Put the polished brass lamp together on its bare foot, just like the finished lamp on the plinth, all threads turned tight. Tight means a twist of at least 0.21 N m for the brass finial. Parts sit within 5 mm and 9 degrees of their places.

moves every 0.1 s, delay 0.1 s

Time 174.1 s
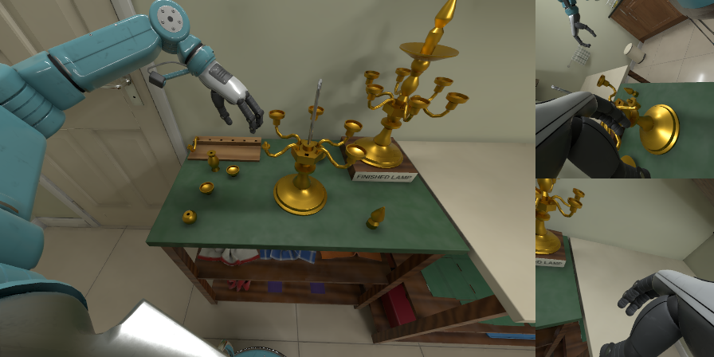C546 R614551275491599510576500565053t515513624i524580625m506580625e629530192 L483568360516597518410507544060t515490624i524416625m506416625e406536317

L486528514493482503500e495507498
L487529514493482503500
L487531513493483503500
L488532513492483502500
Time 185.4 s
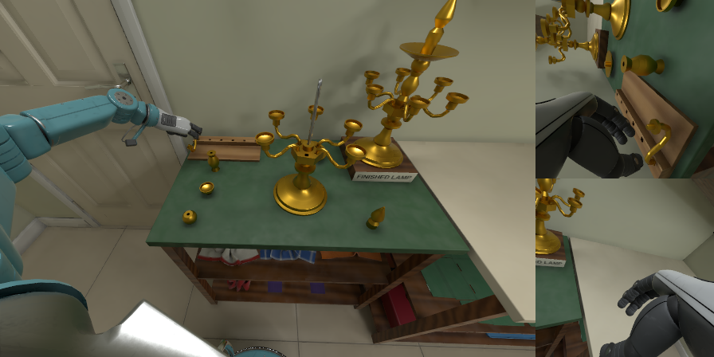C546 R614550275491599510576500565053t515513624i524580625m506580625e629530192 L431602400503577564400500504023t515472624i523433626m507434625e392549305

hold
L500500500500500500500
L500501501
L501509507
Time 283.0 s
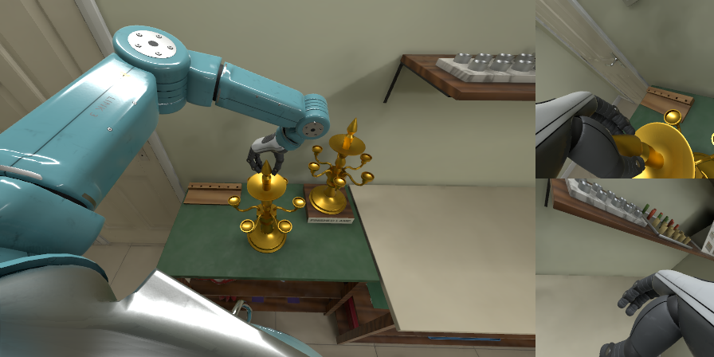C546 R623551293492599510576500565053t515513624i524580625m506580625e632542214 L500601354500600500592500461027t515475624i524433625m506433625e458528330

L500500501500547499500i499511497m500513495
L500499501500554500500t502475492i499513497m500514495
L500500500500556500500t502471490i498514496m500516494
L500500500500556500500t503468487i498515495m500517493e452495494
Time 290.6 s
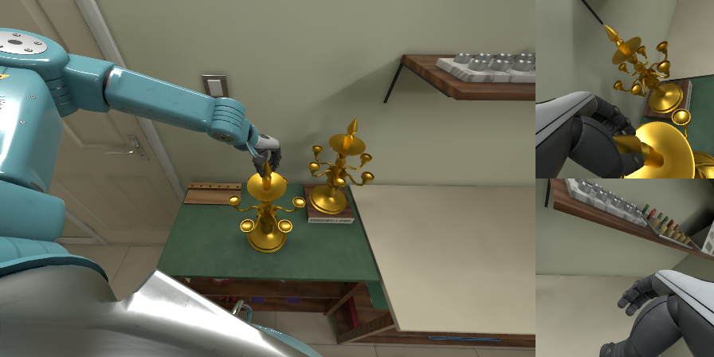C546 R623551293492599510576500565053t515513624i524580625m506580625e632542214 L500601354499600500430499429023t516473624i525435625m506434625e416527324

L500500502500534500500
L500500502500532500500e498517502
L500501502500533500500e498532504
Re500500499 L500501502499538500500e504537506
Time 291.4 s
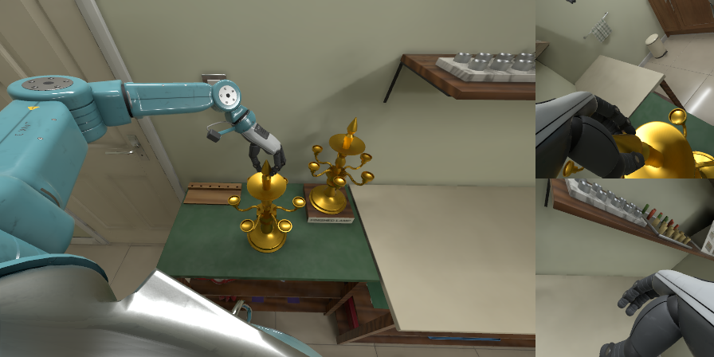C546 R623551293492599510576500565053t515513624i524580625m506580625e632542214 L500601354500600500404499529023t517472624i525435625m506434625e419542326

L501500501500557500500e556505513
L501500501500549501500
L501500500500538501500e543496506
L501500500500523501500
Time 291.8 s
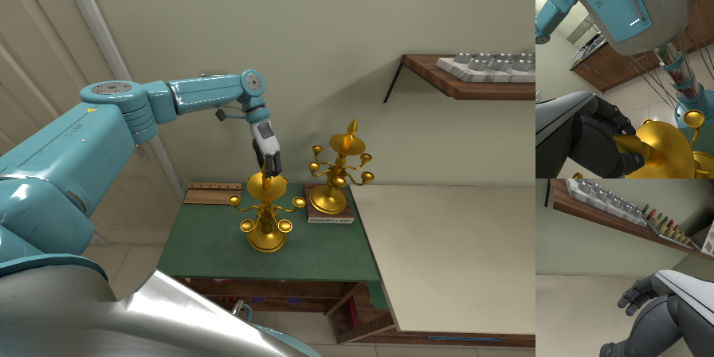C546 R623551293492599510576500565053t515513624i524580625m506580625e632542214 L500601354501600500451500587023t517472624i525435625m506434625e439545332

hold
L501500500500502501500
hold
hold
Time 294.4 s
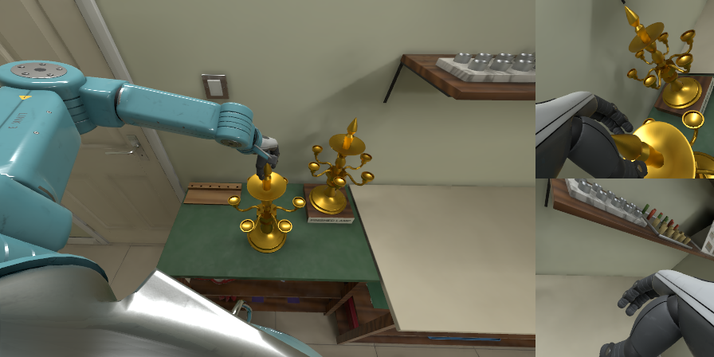C546 R623551293492599510576500565053t515513624i524580625m506580625e632542214 L500601354500600500464500407042t515482624i524425625m507425625e419536326

L500501500500444501500e552502513
L500500500500443501500
L500500500500443501500e551496505
Re500496498 L500501499499444501500t500499500i500501500e551484500
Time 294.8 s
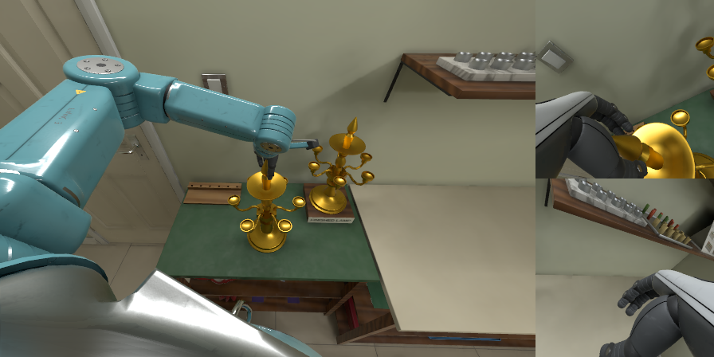C546 R623550293492599510576500565053t515513624i524580625m506580625e632541214 L500600354501600500542500409042t515482624i524425625m507425625e439537331

L500500499500451501500t500495500i500505500m500505500e545478497
L500499499500461501500e534484496
L500498500500476500500t500495500i500505500m500505500e519487496
Lt500496500i500505500m500505500
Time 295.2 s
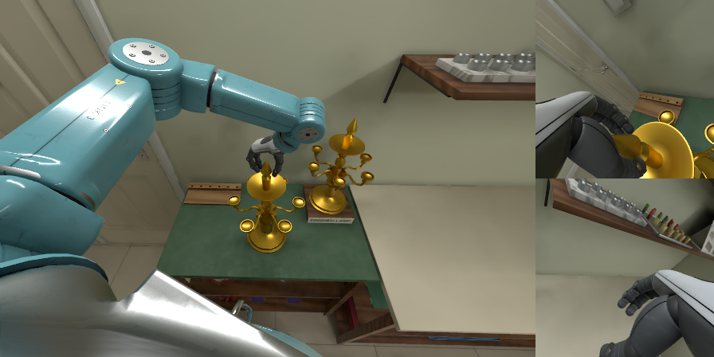C546 R623551293492599510576500565053t515513624i524580625m506580625e632541214 L500602354500600500590500457035t515478624i524429625m507429625e456531331

Lt500496500i500505500m500505500e504495499
Lt500501500i500505500m500505500
L501500500500501500500t500499500i500501500m499500500
Lt501485496i499506498m499506497
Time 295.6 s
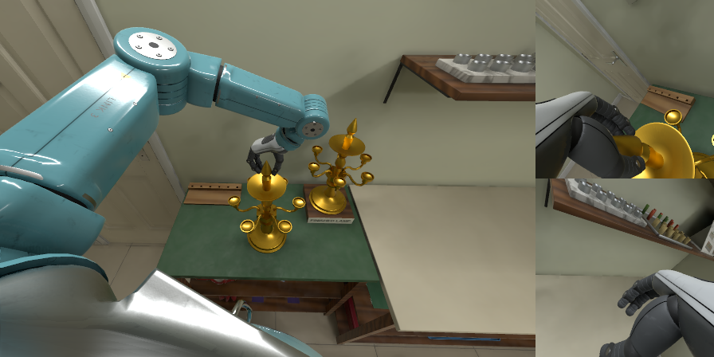C546 R623551293492599510576500565053t515513624i524580625m506580625e632542213 L500602354500600500594500465028t515476625i524433626m507433626e458529330

L501501500500508500500t502472491i498512496m499512495
L500500500500519500500t503465486i497517494m499516493
L500500500500533500500t503467487
L499500500500546500500i498518494m500517493
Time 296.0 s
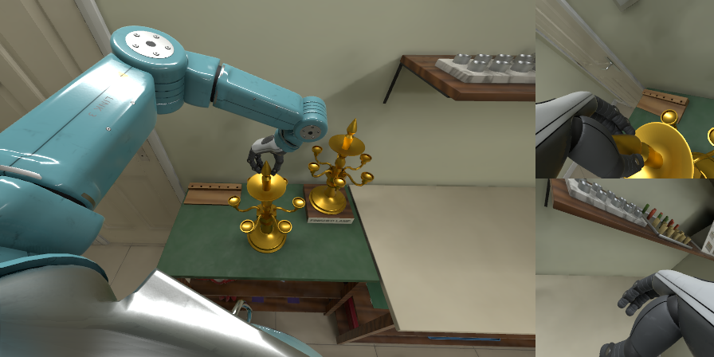C546 R623552293492599510576500565053t515513624i524580625m506580625e632542213 L500602354500600500589500454024t516473624i524434625m506433625e457528330

L499500500500553500500
L499500500500555500500
L500500500500556500500
L500500501500557500500e449498491
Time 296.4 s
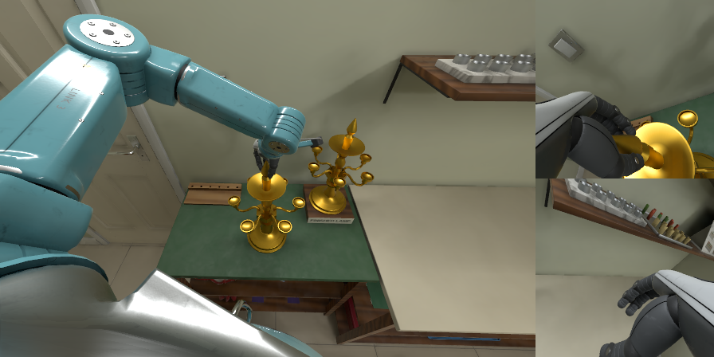C546 R623552293491599510576500565053t515513624i524580625m506580625e632542214 L500602354500600500537500407023t516473624i525435625m506434625e442525330

L500501500499557500500e446506488
L500501500500556500500
L499500500500551500500
L499501500500544500500
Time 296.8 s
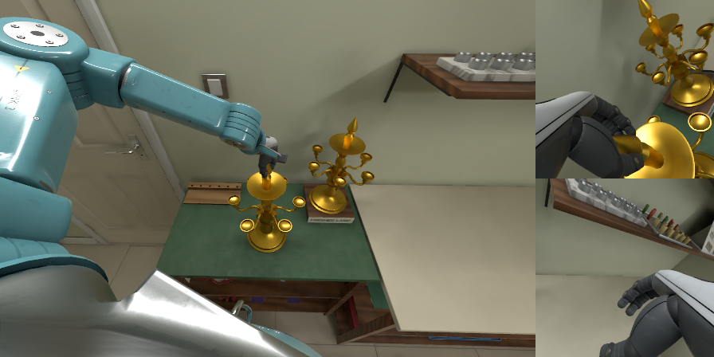C546 R623550293492599510576500565053t515513624i524580625m506580625e632541214 L500601354499600500458500409023t516473624i525435625m506434625e422526326

L499501500499539500500
L499501501499536499500
L500501501500533499500e495505499
L500500501500531500500e496519502
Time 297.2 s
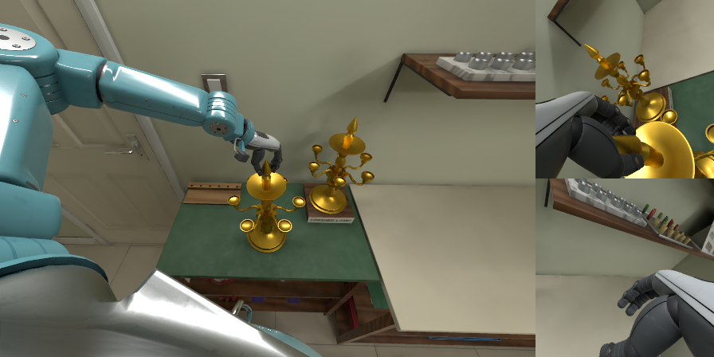C546 R623550293492599510576500565053t515513624i524580625m506580625e632541214 L500601354499600500414499448023t516473624i525435625m506434625e414526323

L500500502500532500500e499527504
Re500501499 L500501502500537500500e503533505
L500500501500541500500e511533507
L500500501500546500500
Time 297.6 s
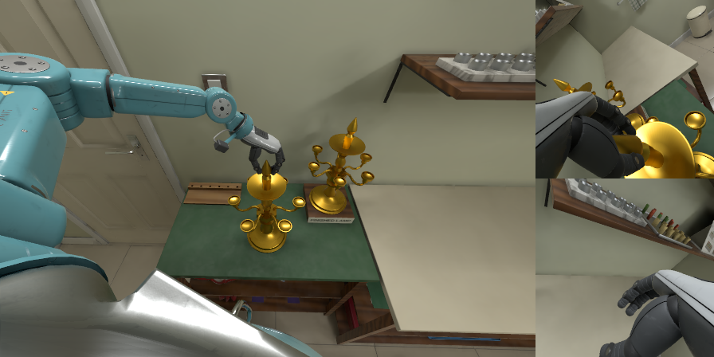C546 R623551293492599510576500565053t515513624i524580625m506580625e632541214 L500601354500600500400500493023t516473624i525435625m506434625e414536324

L500501501500551500500
L500500501500555500500
L500500501500557500500e553505513
L501500501500552500500
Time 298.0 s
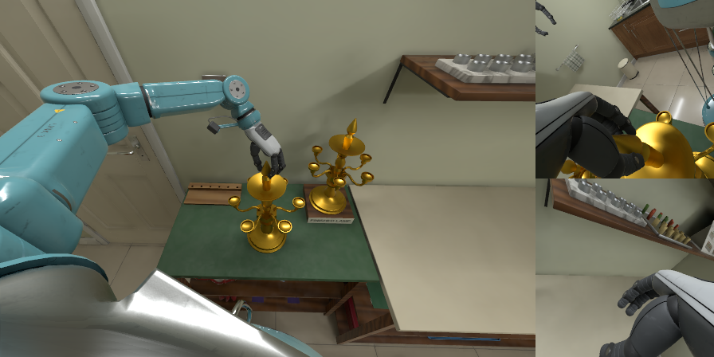C546 R623552293492599510576500565053t515513624i524580625m506580625e632542214 L500602354500600500420500559023t516473624i525435625m506434625e427545329

L501500501501541501500
L501500500501527501500
L501500500501514501500
hold
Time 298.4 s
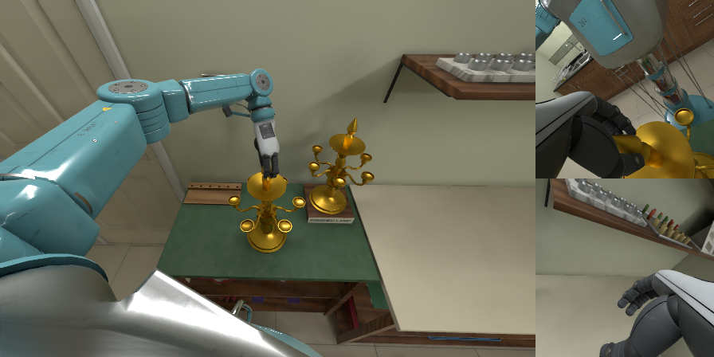C546 R623551293492599510576500565053t515513624i524580625m506580625e632541214 L500601354501600500466500594023t517473624i525435625m506434625e444545332

hold
L501500500500499501500t501473490i497514495m499512495
L501501501t500489498i499505499m500505499
L501501501500498501500t500501500i500499500m500499500
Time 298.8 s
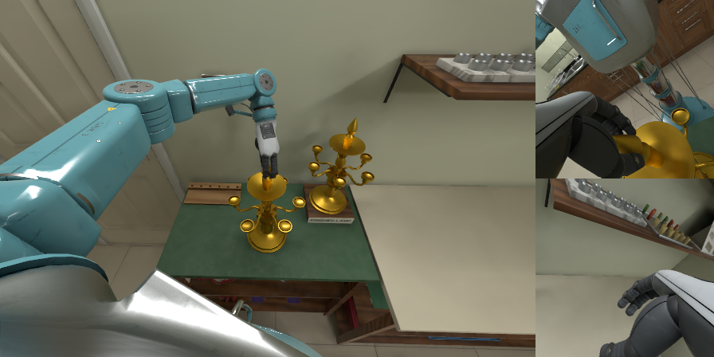C546 R623551293492599510576500565053t515513624i524580625m506580625e632541214 L500601354501600500470500595023t516473624i525435625m506434625e445545332

L501501500501495501500t500501500i500499500
L500501500501487501500t500501500i500498500m500498500
L500501501500476501500t500501500i500498500m500498500e475497497
L499501501500462500500t500505500i500495500m500495500
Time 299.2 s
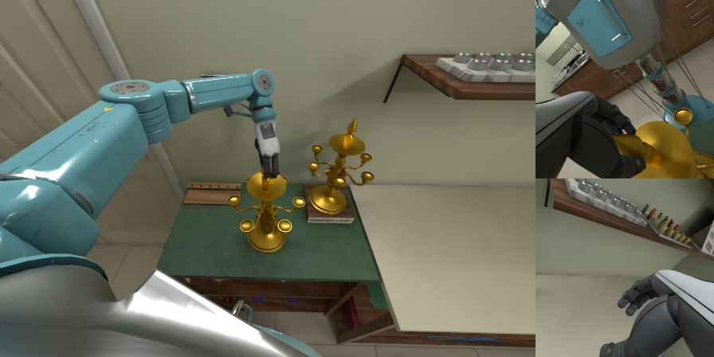C546 R623551293492599510576500565053t515513624i524580625m506580625e632541214 L500601354500600500461500592028t516476624i525433625m506433625e442545332

L499500500500451500500t499507500i499492500m500492500
L499499500500445500500t499505500i499494500m500495500e446493486
L500499500500444499500t499502500i499497500
L500499500500449499500e463485486
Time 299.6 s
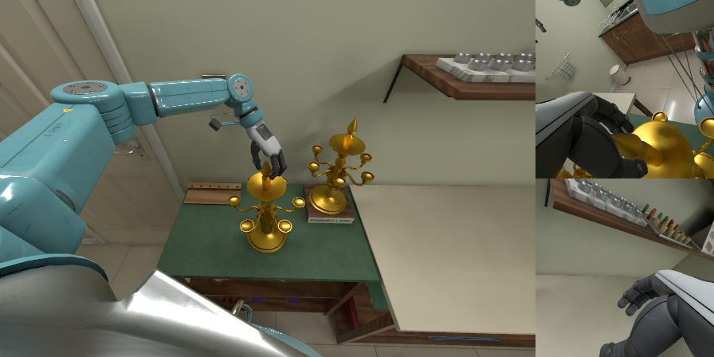C546 R623551293492599510576500565053t515513624i524580625m506580625e632541214 L500602354499600500414499551041t516482625i525425626m506425625e425544329

L500499500500455499500
L500500500500459500500e483480490
L500500499500462499500
L500499499500463499500e492496496
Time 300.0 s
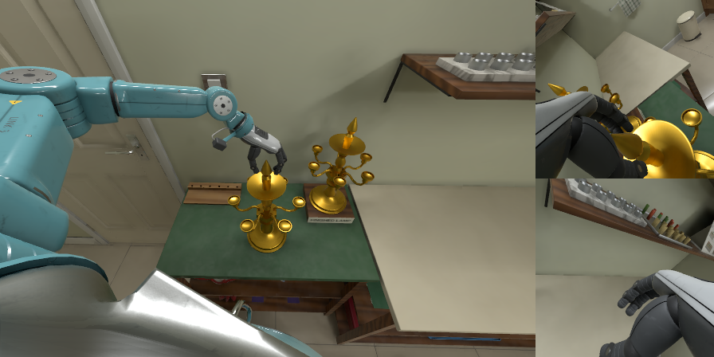C546 R623551293492599510576500565053t515513624i524580625m506580625e632541214 L500601354499600500401499486042t515482624i524425626m506425625e413537324

L500500499500463500500
L500500500500460500500
L501500501500458499500
L501499501501453499500
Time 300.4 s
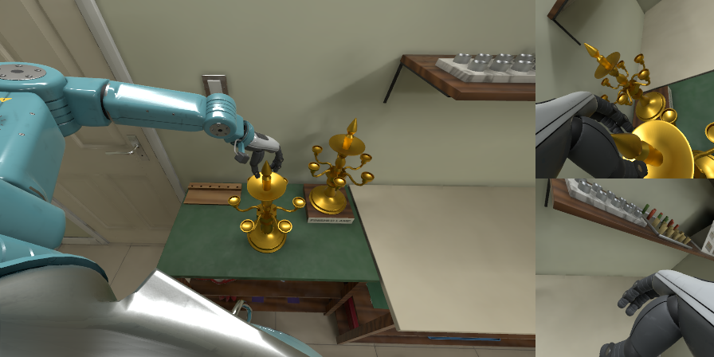C546 R623551293492599510576500565053t515513624i524580625m506580625e632541214 L500602354499600499422499437042t515482624i524425626m506425625e412536323

L501500501501448500500e533501515
L501499501501445500500
L501500501500444500500
L501500500500443500500e552502513
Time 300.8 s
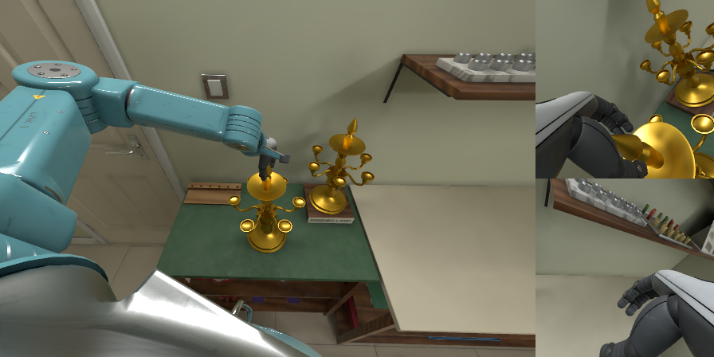C546 R623551293492599510576500565053t515513624i524580625m506580625e632541214 L500601354500600500483500402042t515482624i524425626m506425625e423537328

L500501500500443501500
L500501499499443502500e551496505
Re500496498 L500501498499444501500t500498500i500501500e550484501
L500499499500451501500t500494500i500506500m500505500e543478497
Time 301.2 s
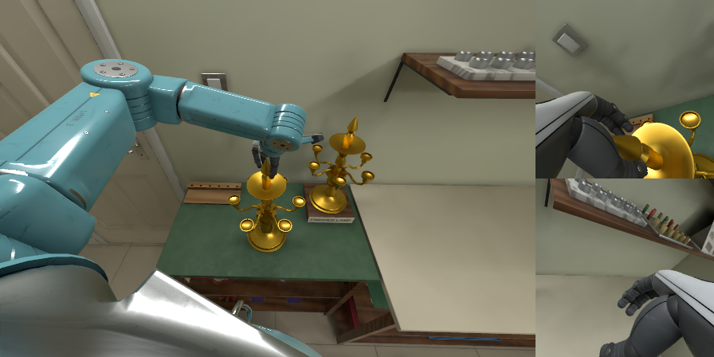C546 R623551293492599510576500565053t515513624i524580625m506580625e632541214 L500601354501600500559500419042t515482624i524425626m506425625e444538332

L500500500500461501500e531484496
L500498501500476500500t500495500i500506500m500505500e519486496
Lt500495500i500506500m500505500
Li500506500m500505500
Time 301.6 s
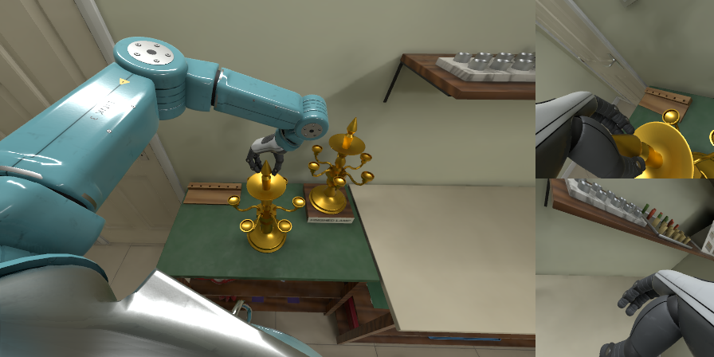C546 R623551293492599510576500565053t515513624i524580625m506580625e632541214 L500601354500600500593500464031t515476624i524431626m506430625e457530331

Lt500501500i500506500m500502500
Lt500491498i499504499m500503499
L501501499500501500500t502477493i498510496m500509496
L501501499500508500500t503466487i497515494m499515493e498496500
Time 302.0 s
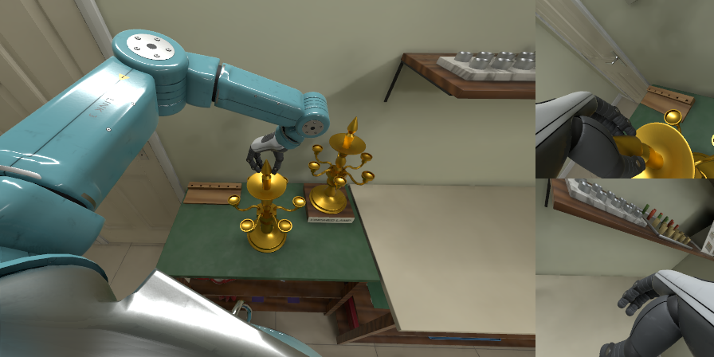C546 R623550293492599510576500565053t515513624i524580625m506580625e632541214 L500600354500600500594500465027t515475625i524435626m506433625e458529330

L500500500500519500500t503466486i497517494m499516493
L500500500500532500500t503467487i497518494
L499500500500545500500
L499500500500552500500
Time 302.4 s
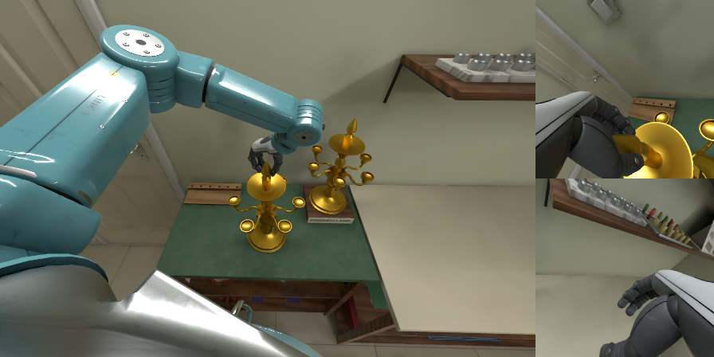C546 R623551293492599510576500565053t515513624i524580625m506580625e632541214 L500602354500600500577500436024t516473624i524434625m506433625e454528331

L499500500500555500500
L499500500500555500500e453494494
L499500501500555500500
L499500501500555500500
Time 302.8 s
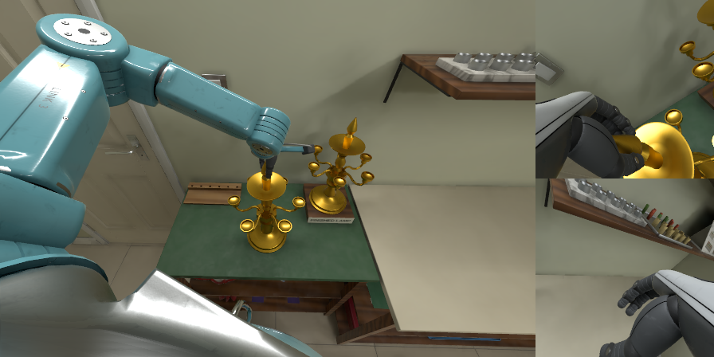C546 R623551293491599510576500565053t515513624i524580625m506580625e632541214 L500601354500600500509500400024t516473624i524435625m506433625e437525330

L499500501500556500500
L499500501500552500500
L499500501500546500500
L500500501500542500500
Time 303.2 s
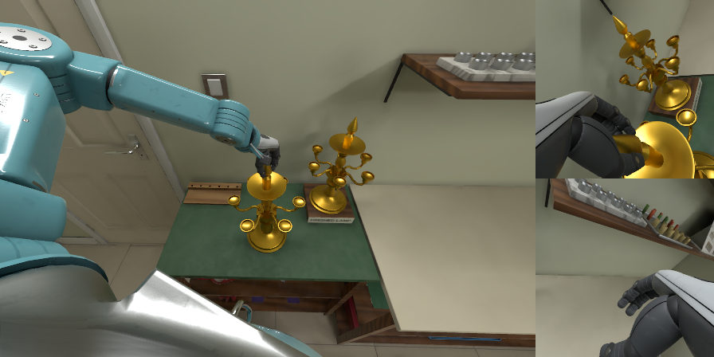C546 R623550293492599510576500565053t515513624i524580625m506580625e632541214 L500601354499600500438499422024t517473624i524434625m506434625e419526325

L500500501500536499500e489506496
L500500501500529499500t500467487e493512499
L500500501500518499500
L500500501500508500500
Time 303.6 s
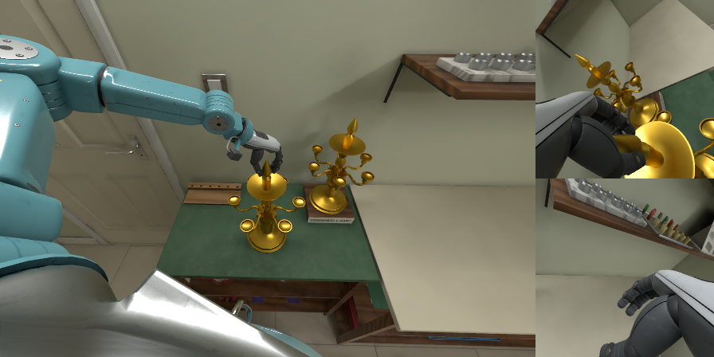C546 R623551293492599510576500565053t515513624i524580625m506580625e632541214 L500601354500600500409500458024t518473624i524434625m506434625e414529323

hold
L500500501500501500500
hold
Lt497467486m500514494
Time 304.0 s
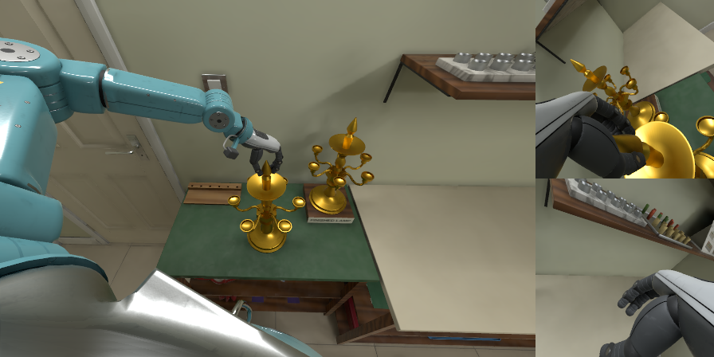C546 R623551293492599510576500565053t515513624i524580625m506580625e632541214 L500601354500600500408500462024t518473624i524434625m506434625e413530323

hold
L500500500500504500500
L500500501500511500500
L500500501500520500500e500513502
L500500501500530500500
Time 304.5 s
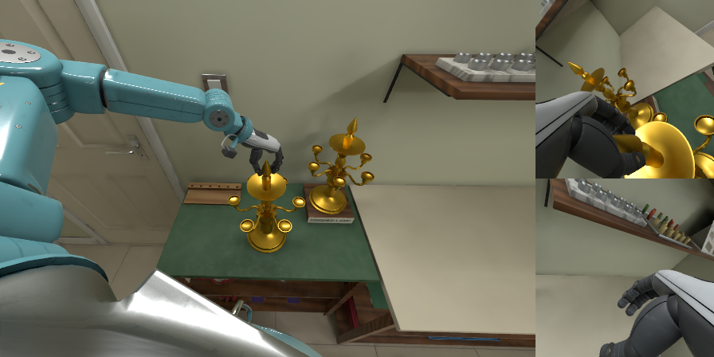C546 R623551293492599510576500565053t515513624i524580625m506580625e632541214 L500601354500600500405500468024t518473624i524434626m506434625e413530323

L500500501500537500500t496467486
L500500501500540499500
L501500500500537499500t494468486i497519493
L501500500500530500500
